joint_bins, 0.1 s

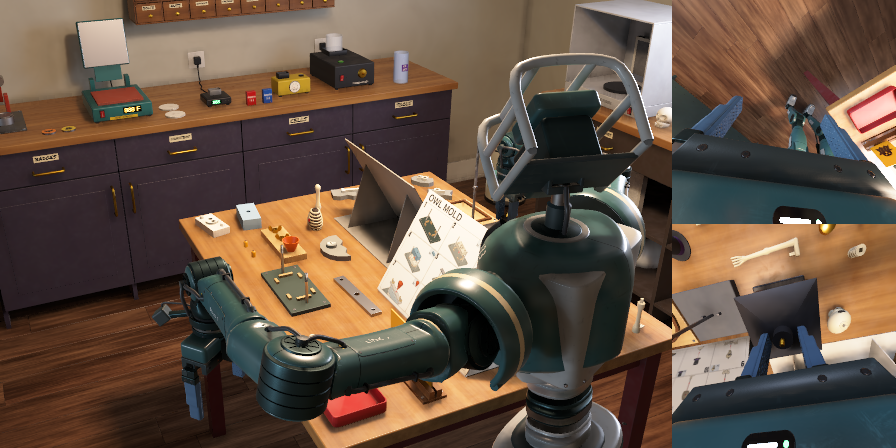R joints 77 74 -77 62 -94 89 -80, 438 -608 182, -1 -1 -100, -92 38 0, 38. L joints -19 105 20 109 103 -86 38, 379 426 266, 0 0 -100, 26 -97 0, 110. Torso joints 502. Base. Camera -427 1039 1053, 60 -67 -44, -75 -66 -1

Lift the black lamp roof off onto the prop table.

128 128 128 128 128 128 128 70 128 128 128 128 128 128 128 255 128 128 128 128
